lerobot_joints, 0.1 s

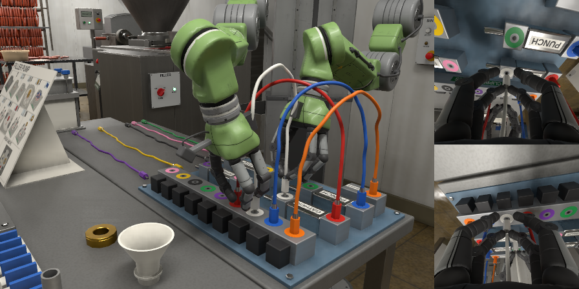R joints 6 30 31 28 149 128 -88, 584 -194 89, -19 26 -95, -80 -60 -1, 22, tips 18 -19 147, 18 19 147, -18 10 146, -18 -9 146. L joints -37 4 25 81 145 110 53, 482 -108 92, 25 -21 -95, 62 79 -1, 23, tips 18 19 147, 18 -19 147, -18 -10 147, -18 9 146. Torso joints 826. Base. Camera 1181 -191 355, -95 -9 -29, -9 100 0
{"right_j1.pos": 6.4, "right_j2.pos": 29.8, "right_j3.pos": 31.5, "right_j4.pos": 28.2, "right_j5.pos": 148.8, "right_j6.pos": 127.5, "right_j7.pos": -87.5, "right_grip.pos": 17, "right_thumb_x.pos": 18.4, "right_thumb_y.pos": -19.0, "right_thumb_z.pos": 146.6, "right_index_x.pos": 18.4, "right_index_y.pos": 18.9, "right_index_z.pos": 146.6, "right_middle_x.pos": -18.4, "right_middle_y.pos": 9.8, "right_middle_z.pos": 146.2, "right_ring_x.pos": -18.4, "right_ring_y.pos": -9.5, "right_ring_z.pos": 146.1, "left_j1.pos": -36.8, "left_j2.pos": 3.5, "left_j3.pos": 24.7, "left_j4.pos": 81.2, "left_j5.pos": 145.4, "left_j6.pos": 110.0, "left_j7.pos": 53.5, "left_grip.pos": 18, "left_thumb_x.pos": 18.4, "left_thumb_y.pos": 19.3, "left_thumb_z.pos": 146.6, "left_index_x.pos": 18.4, "left_index_y.pos": -19.4, "left_index_z.pos": 146.7, "left_middle_x.pos": -18.4, "left_middle_y.pos": -9.7, "left_middle_z.pos": 146.9, "left_ring_x.pos": -18.4, "left_ring_y.pos": 9.3, "left_ring_z.pos": 146.4, "t1.pos": 825.9, "forward.pos": 0.0, "left.pos": 0.0, "turn_left.pos": 0.0}

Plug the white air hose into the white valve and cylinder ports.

{"right_j1.pos": 6.4, "right_j2.pos": 29.7, "right_j3.pos": 31.1, "right_j4.pos": 28.4, "right_j5.pos": 149.0, "right_j6.pos": 126.9, "right_j7.pos": -87.1, "right_grip.pos": 17, "right_thumb_x.pos": 18.4, "right_thumb_y.pos": -19.1, "right_thumb_z.pos": 146.6, "right_index_x.pos": 18.4, "right_index_y.pos": 19.0, "right_index_z.pos": 146.5, "right_middle_x.pos": -18.4, "right_middle_y.pos": -42.1, "right_middle_z.pos": 96.4, "right_ring_x.pos": -18.4, "right_ring_y.pos": 41.5, "right_ring_z.pos": 96.1, "left_j1.pos": -36.7, "left_j2.pos": 3.7, "left_j3.pos": 24.1, "left_j4.pos": 80.9, "left_j5.pos": 146.0, "left_j6.pos": 108.9, "left_j7.pos": 54.0, "left_grip.pos": 18, "left_thumb_x.pos": 18.4, "left_thumb_y.pos": 19.6, "left_thumb_z.pos": 147.4, "left_index_x.pos": 18.4, "left_index_y.pos": -19.8, "left_index_z.pos": 147.2, "left_middle_x.pos": -18.4, "left_middle_y.pos": 44.0, "left_middle_z.pos": 94.0, "left_ring_x.pos": -18.4, "left_ring_y.pos": -43.6, "left_ring_z.pos": 94.6, "t1.pos": 825.6, "forward.pos": 0.0, "left.pos": 0.1, "turn_left.pos": 0.0}
